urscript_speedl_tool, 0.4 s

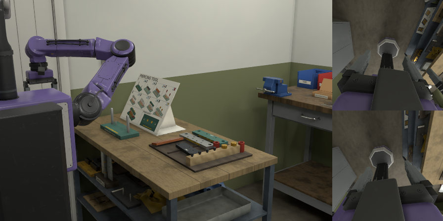R -502 335 1437, 0 100 0, 82 0 57, 94. L -779 261 1346, 0 100 0, 82 0 57, 94. Base. Camera 621, 0 26 97, 100 1 0

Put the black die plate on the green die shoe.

speedl(in_tool([0.001, -0.001, -0.001, 0.00, 0.00, 0.00]), a=5) # right
rq_move(0) # right
speedl(in_tool([-0.001, -0.001, 0.000, 0.00, 0.00, 0.00]), a=5) # left
rq_move(0) # left
set_base([0.213, -0.019, -0.466])
